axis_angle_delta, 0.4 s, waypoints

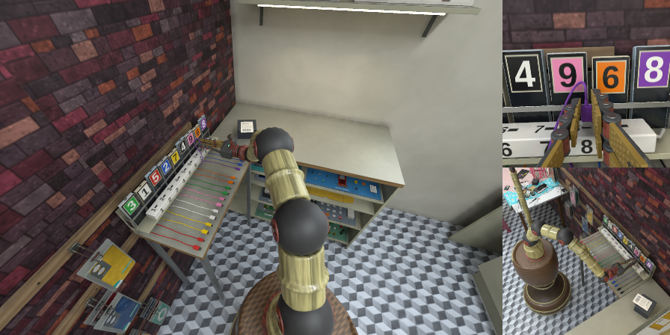R 851 -96 121, 80 60 -1, 60 -80 1, 15. Base. Camera 47 143 765, 58 -39 -72, -56 -83 0

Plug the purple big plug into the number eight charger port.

position: -0.2 0.0 -0.8; rotation: 0.94 -0.13 -0.31 0.1; gripper: 0.0
base: 0.0 0.0 0.0
